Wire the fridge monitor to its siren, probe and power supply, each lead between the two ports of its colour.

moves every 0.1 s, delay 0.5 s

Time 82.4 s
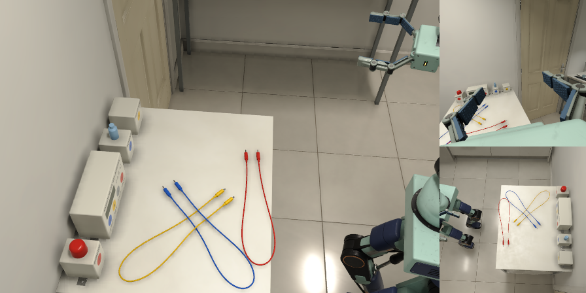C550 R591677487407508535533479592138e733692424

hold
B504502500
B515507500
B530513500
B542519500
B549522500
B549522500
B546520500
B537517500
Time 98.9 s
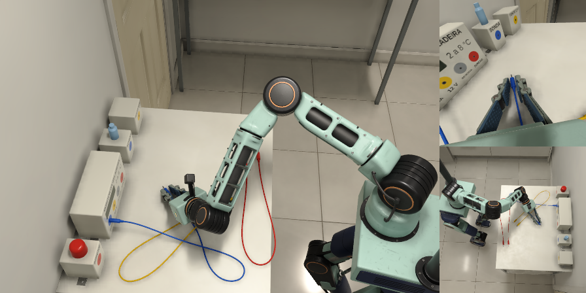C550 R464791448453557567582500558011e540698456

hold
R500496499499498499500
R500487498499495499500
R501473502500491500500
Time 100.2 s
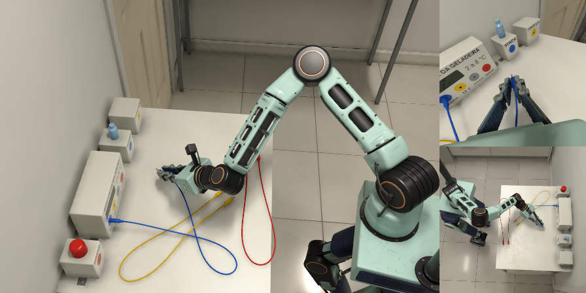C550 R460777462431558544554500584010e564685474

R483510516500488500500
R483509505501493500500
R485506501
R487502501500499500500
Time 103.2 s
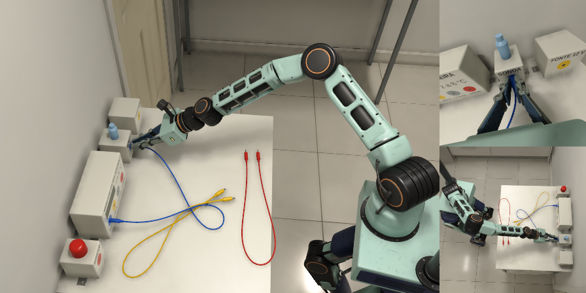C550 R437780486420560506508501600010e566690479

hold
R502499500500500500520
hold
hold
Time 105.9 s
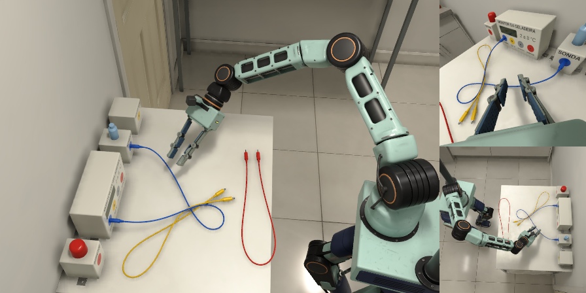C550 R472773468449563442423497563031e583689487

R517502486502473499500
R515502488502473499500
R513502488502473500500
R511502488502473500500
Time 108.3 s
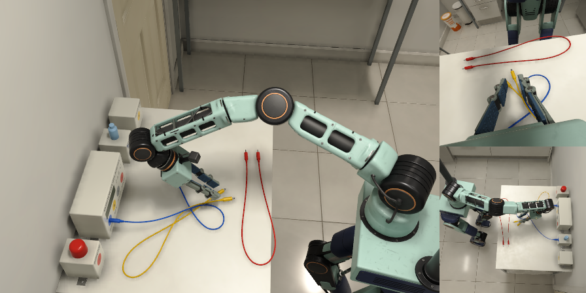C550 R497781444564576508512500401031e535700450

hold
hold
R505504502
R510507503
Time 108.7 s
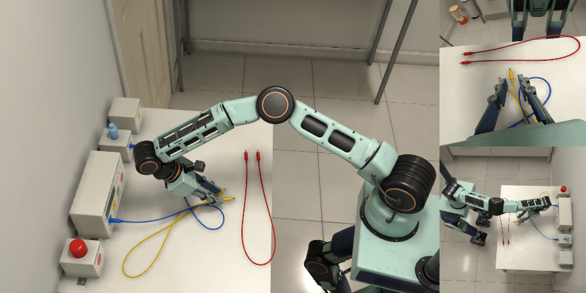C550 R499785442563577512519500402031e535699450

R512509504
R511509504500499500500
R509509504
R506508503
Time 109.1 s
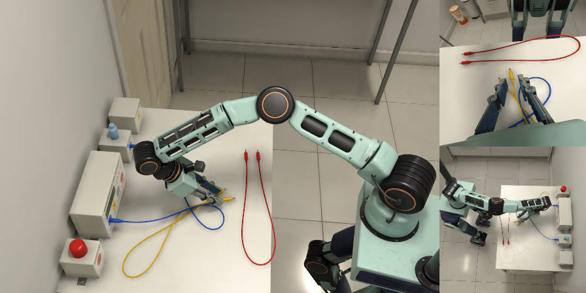C550 R499785442563577512519500402031e535699450

R504506501
R503505501
R503505501
hold
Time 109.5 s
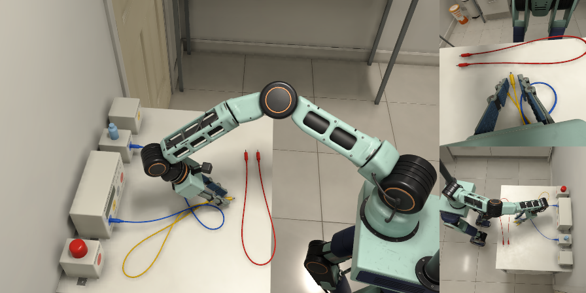C550 R504789444563577513520500402030e537698453

hold
R502504500
R501502500500500499490
R501502500500500499490
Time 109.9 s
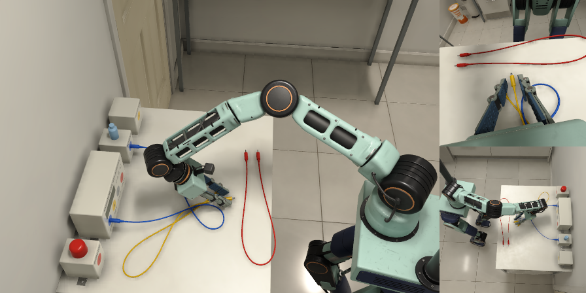C550 R505790444563577513520500402030e538698454

R501502500500500500490
R501502500500500500478
hold
hold
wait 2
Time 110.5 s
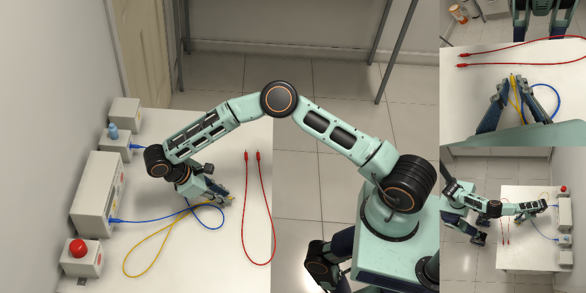C550 R505790444563576513520500402020e538699454

hold
hold
R499493500500502500500
R497484500500505500500
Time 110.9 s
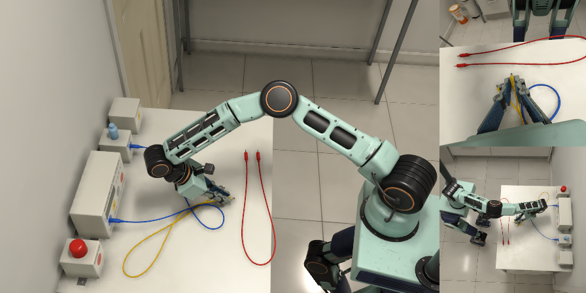C550 R506790444563576513520500402011e538699454

R494472501500511500500
R492467503500517500500
R491476508500522500500
R491490512499525500500
R491498514499526500500
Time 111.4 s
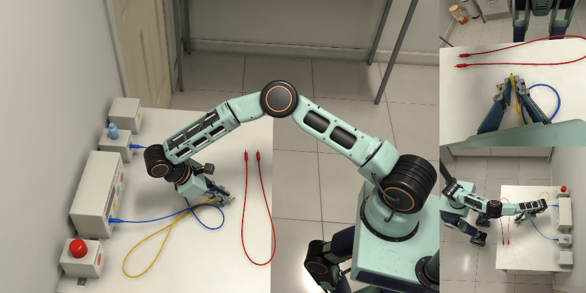C550 R505788444563576511518500402011e539697455

R491500514500527500500
R491499514500526500500
R490500515500526500500e505510511
R490500515500526500500e507507511
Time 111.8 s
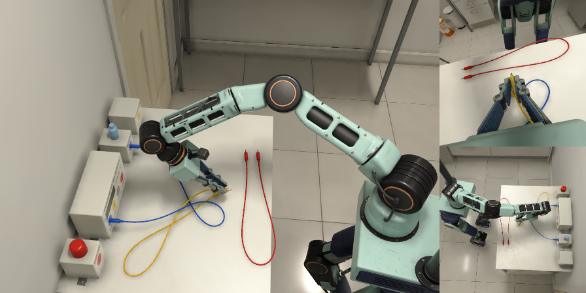C550 R502777446564577494490500400011e541697458

R490500514500526500500
R489499515500527500500
R489500516500527500500
R490500515500527500500
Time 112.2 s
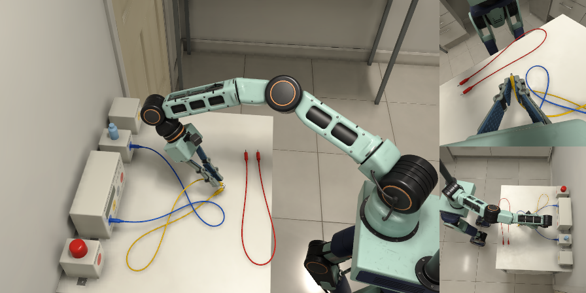C550 R498777452558577472456500410011e542702462

R490499515500526500500
R489499516500526501500
R489500517500527501500
R489499518500527500500
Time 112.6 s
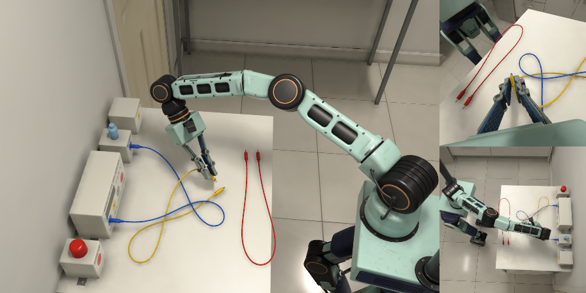C550 R494777458543576452425500434011e546705467

R488499518500527500500e524488514
R488499518500526501500e523485512
R488499520500527501500
R487499521500527500500
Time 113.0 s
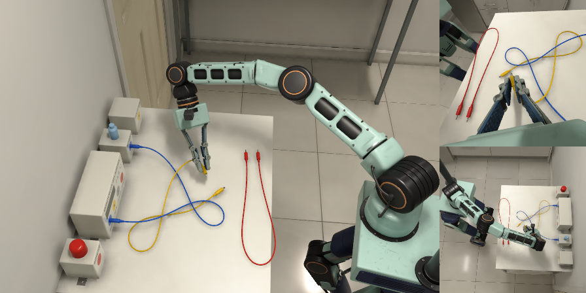C550 R489777465520576439405500469011e554704475

R486499521500526500500
R486500522500526500500
R486499523501526501500
R485499525501527501500e521491507
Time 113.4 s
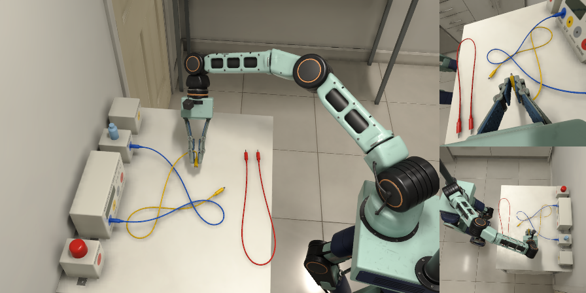C550 R484777472495576436400500508011e564700481

R484499526500527500500
R483499528500526500500
R481499531500526500500
R480499533500526501500e501494498
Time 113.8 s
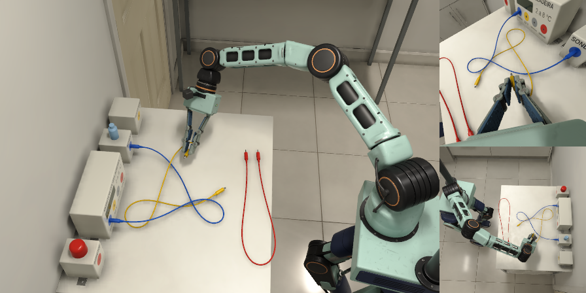C550 R477776483468576444414501551011e575693485

R479498536501527501500e498496498
R478498538501527500500e494499497
R477499537501527500500e488500495
R476503533500526500500e483502493
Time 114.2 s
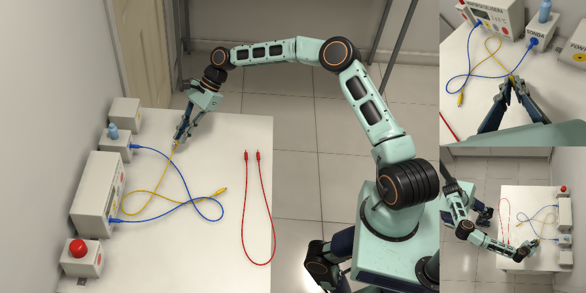C550 R470776494449577462441501581011e579690486

R476506526500522500500e479504491
R477509516501516500500e478507491
R480510506501509500500e480506490
R483507501501505500500e483507492
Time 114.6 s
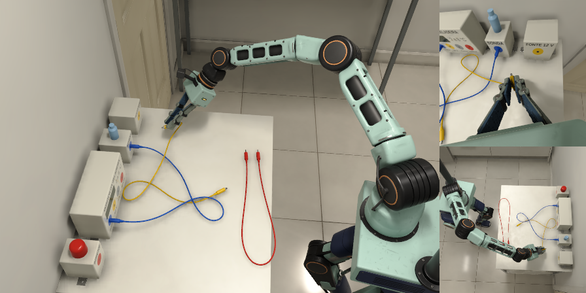C550 R462775508439577481472501596011e578690485

R487503501e488507495
R493501501e493504497
hold
hold
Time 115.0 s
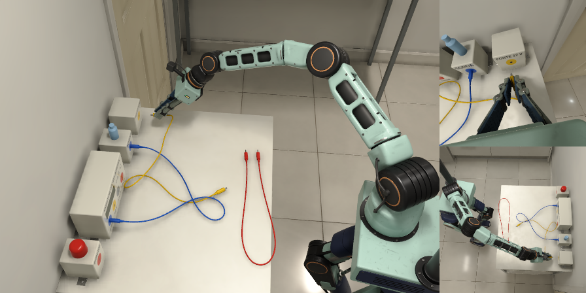C550 R451778519436577501503501600011e570692482

hold
R500500500
hold
hold
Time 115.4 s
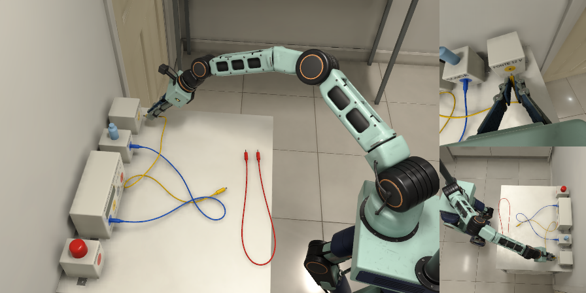C550 R446780520436577505508500600011e564695480

R496501500
R492502501
R491502501
R492500501
R493499500e497508500
R494500500
R495500501
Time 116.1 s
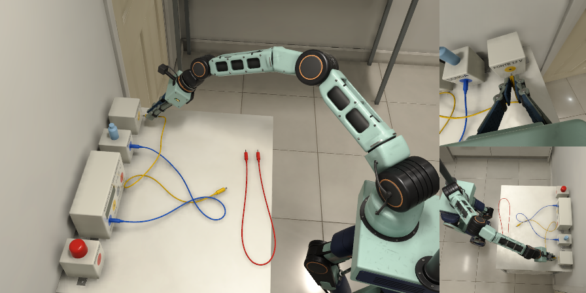C550 R445780520436577505508500600011e563695480

hold
hold
R494500501
R491499501
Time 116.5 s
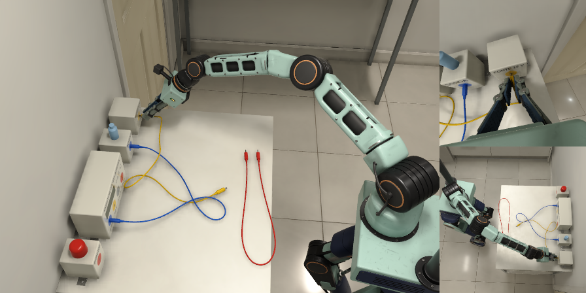C550 R442780520436577505508500600011e561699479

R488499501
R487498501
hold
hold
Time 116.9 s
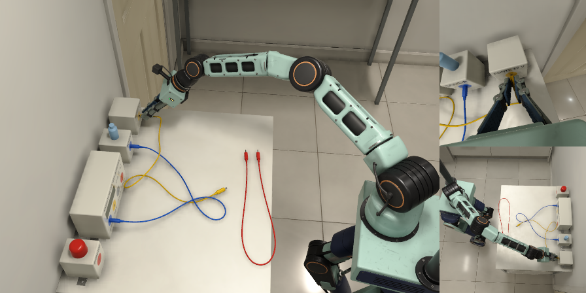C550 R441780520436577505508500600011e560701479

R496499501
R501500500
R502500500
hold
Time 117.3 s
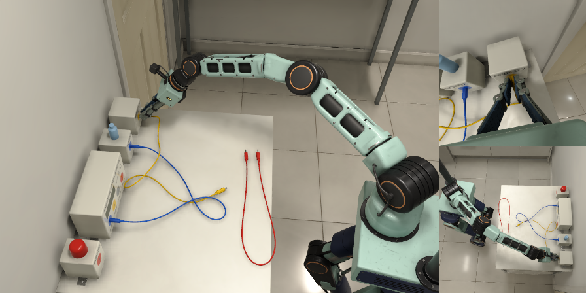C550 R440780520438578504507501600011e557702477

R501500500
hold
R501500500500500500520
hold
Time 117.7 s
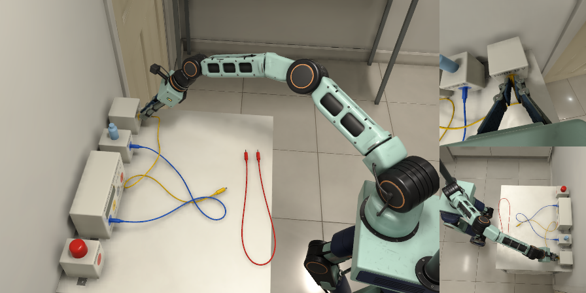C550 R440780520437577505508500600011e559701478

hold
hold
hold
hold
R505493499500497500500
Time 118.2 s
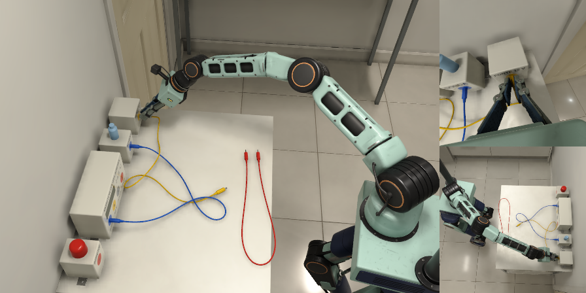C550 R440780520436577505508500600012e560701478

R512486498500493500500
R521481494500486500500
R526483486500480500500
R528490480500475500500
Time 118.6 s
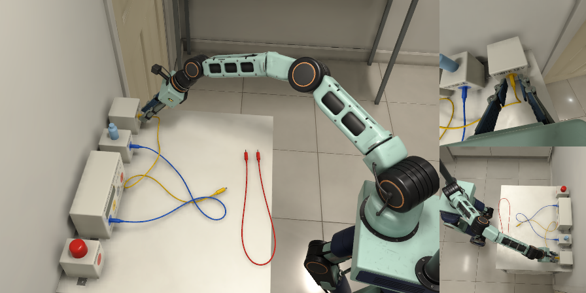C550 R440780520436577505508500600031e560700479

R527497474499473500500
R526502472499472500500
R526502472499471500500
R527502472499472500500
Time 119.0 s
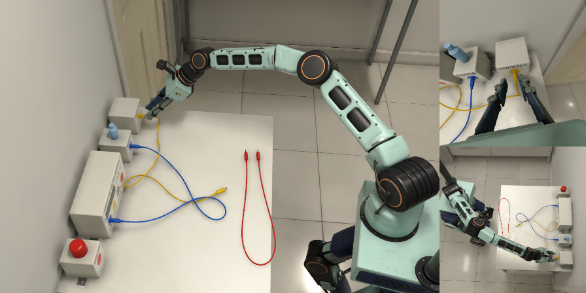C550 R447774518436577496493499600031e565698482

R527502471500472499500
R527502472500471499500
R526503472499471499500
R525503473499472499500
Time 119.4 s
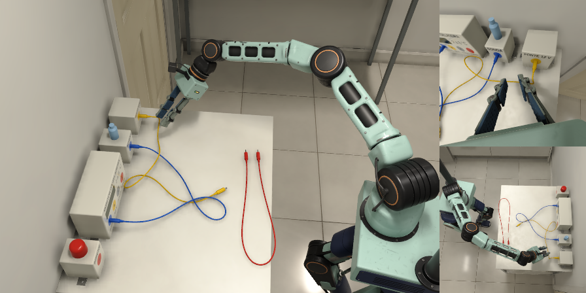C550 R458773507442577471455499589031e574700487

R524502473500472500500
R524502474500472500500
R522503475500472499500
R520502476500471499500
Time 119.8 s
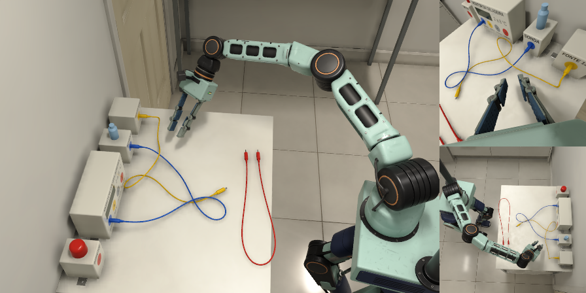C550 R470773495459577450422499563031e575704489

R518502477500472499500
R517502479500472499500
R515502480500472499500
R513502481500472499500
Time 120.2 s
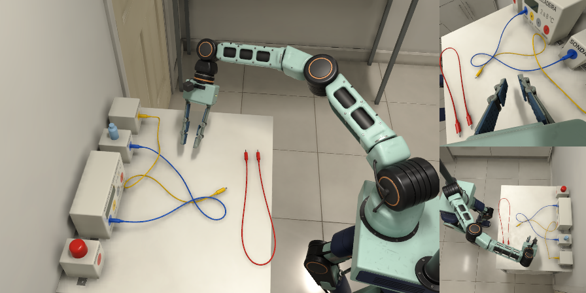C550 R481774485482577438403499526031e571707487

R511502482500473499500
R510502482500472500500
R508501484500472500500
R507501485500472499500
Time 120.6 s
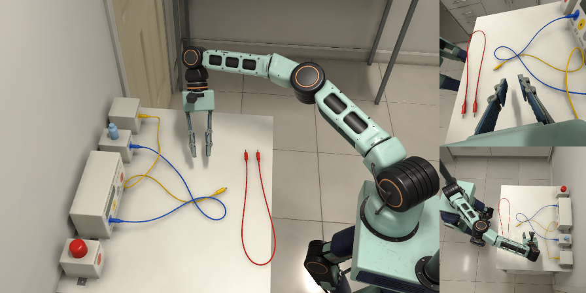C550 R489774474513577437402499479031e559711480

R505502486501473499500e478495476
R503502487501473500500e479486473
R501500488500472500500e479487470
R499501489500473500500e482491473
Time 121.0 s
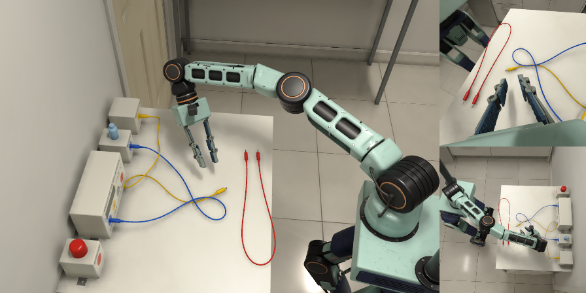C550 R493775468535577446417499445031e551712474

R498501490500473500500
R498501490500472500500
R498501490501472500500
R498502490501472500500
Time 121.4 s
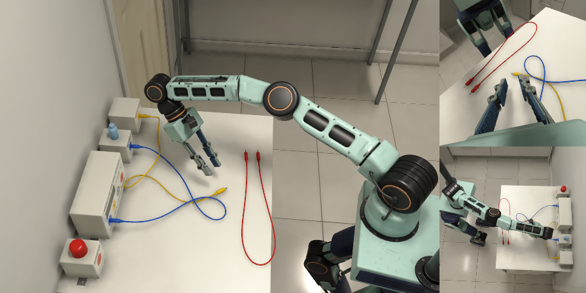C550 R495776462554577465446500416031e542709463

R497501490500472500500
R497501490500473500500
R497503489500473501500e501488496
R501510487500475501500
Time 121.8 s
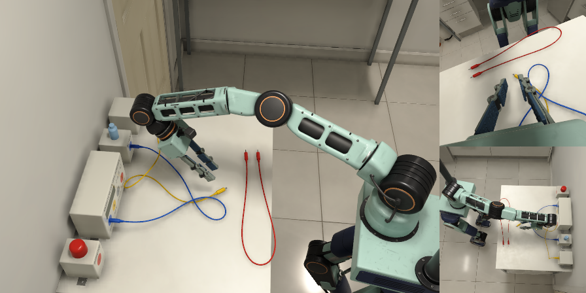C550 R494776457564576490484500401031e536706453

R504517487500479500500
R505518488500485500500
R505515491500492500500
R503509495
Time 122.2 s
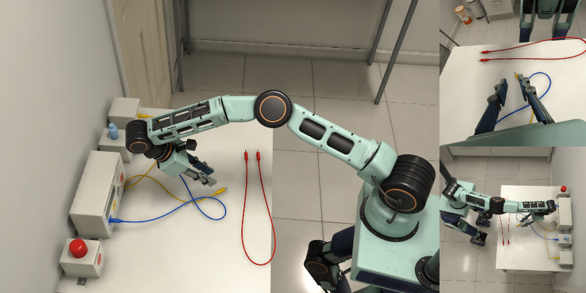C550 R493777453562576517526500403031e534700448

R501504498
hold
R500500500499500500500
hold
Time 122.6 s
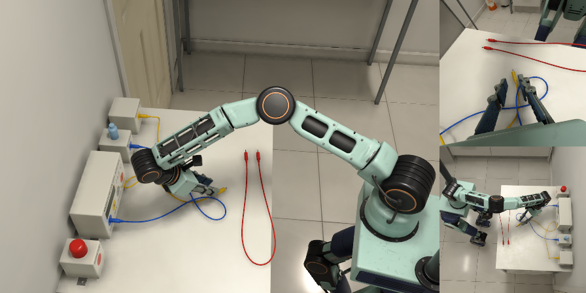C550 R495783448555577534552500415031e535697447

hold
R505504504
R510508507
R511510508
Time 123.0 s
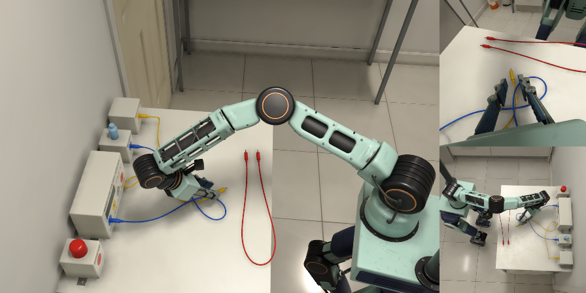C550 R496785447555577534553500415031e535697447

R510510507
R507510505
R504508503
hold
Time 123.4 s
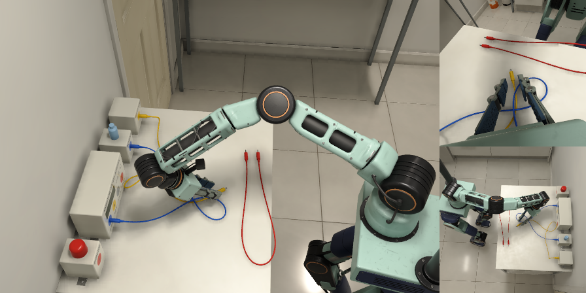C550 R497786448555577534553500415031e535697448

R501503501500500500490
R501503501500500500490
R501503501500500500490
R501503501500500500473
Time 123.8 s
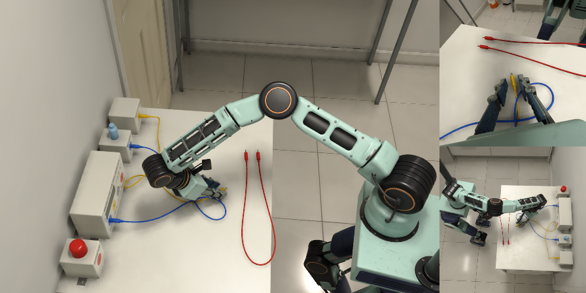C550 R501790451554577534553500415031e537697452

R500503501
hold
hold
hold
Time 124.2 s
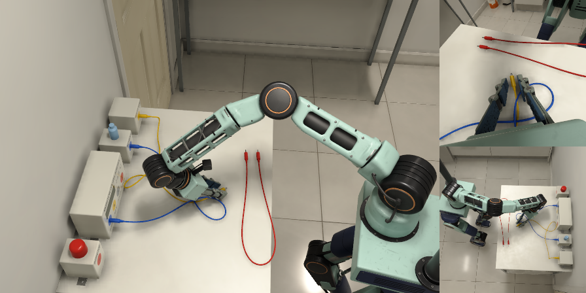C550 R501790450555577534553500415022e537697452

hold
hold
R499494500500498500500
R497484499500495500500
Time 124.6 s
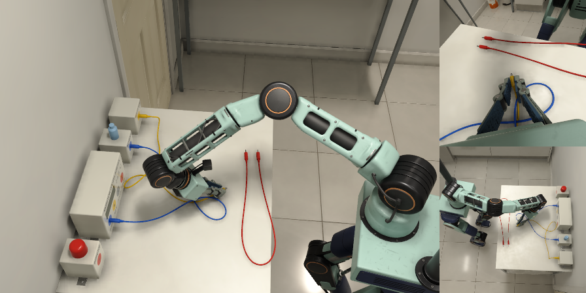C550 R501790451555577534553500415011e537698452

R493471497500489500500
R488465495500482500500
R484475493501477500500
R480489493501474500500
R478497493500472500500
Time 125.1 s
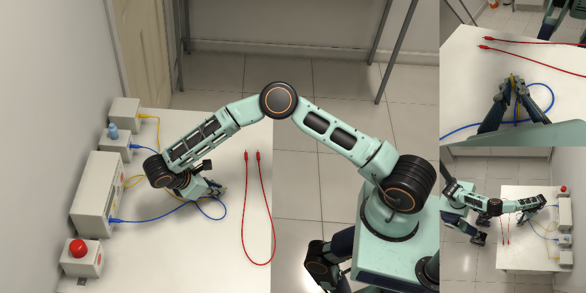C550 R501790451554577534554500416011e537697452

R478499493500472500500e500495496
R479499492500473500500e501500502
R478500492500472500500
R478499492500472501500
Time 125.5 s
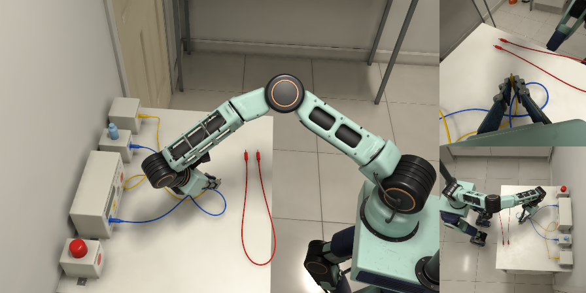C550 R496778449544577546572500431011e539689449

R479498492500473501500
R479499492500473500500e506499510
R478500492500473500500e507503515
R478500492499473501500
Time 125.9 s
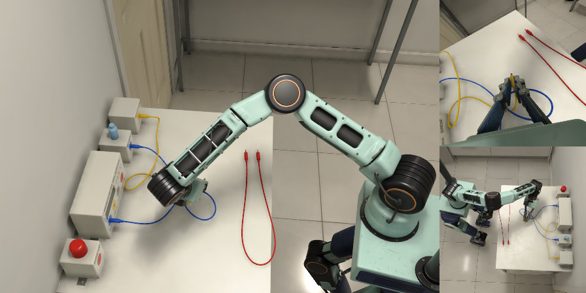C550 R487777445522576560594499466011e538687447

R478499491500472501500
R479498492500473500500
R479499492500473500500
R478499492500473500500
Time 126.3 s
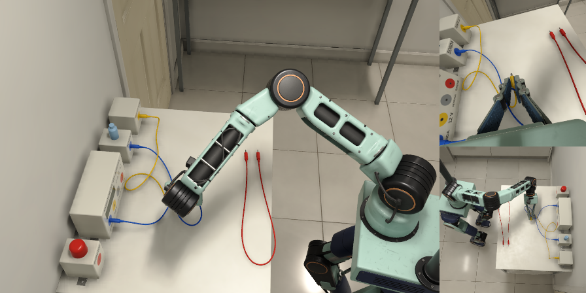C550 R476776441493576564599499512011e541685450

R478499491500472501500
R479499491499472500500
R480499492499472500500
R479498492500472501500
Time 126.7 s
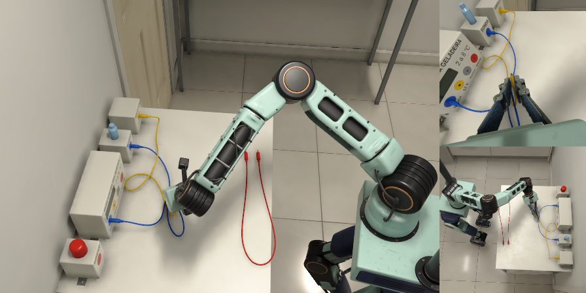C550 R468776438470576557589500546011e544683453

R479499491500473501500
R478502492500474500500
R477505495500477500500
R478509498499483500500
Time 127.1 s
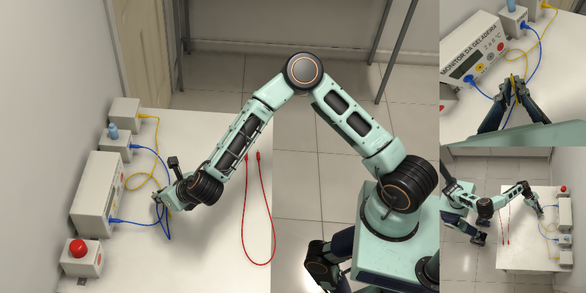C550 R459776434450577540563500578011e550681459

R480511500499490501500
R483508501500495501500
R486503501
R492501501
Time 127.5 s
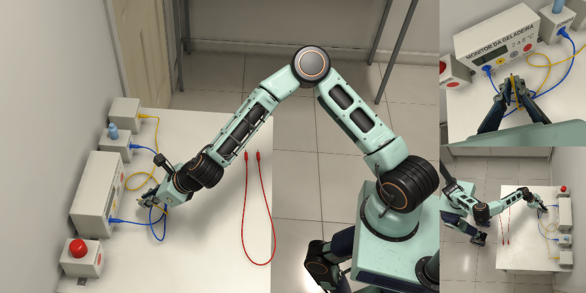C550 R448776430438577515522499598011e555684467

R497500500500500500500
R500500500
hold
hold
